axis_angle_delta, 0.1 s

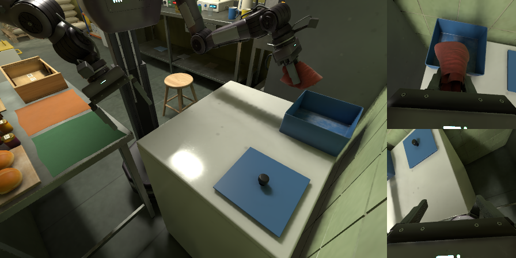R 461 -181 160, 44 29 -85, -5 -94 -34, 110. L 632 360 164, 54 18 -82, 31 -95 -1, 37. Base. Camera 921 -270 478, -62 41 -67, 57 82 -4

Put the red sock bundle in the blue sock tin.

right position: 0.0 0.1 0.0
left position: 4.8 1.7 0.8; rotation: -0.10 -0.03 -0.99 4.5; gripper: 3.7
base: 0.0 0.0 0.0
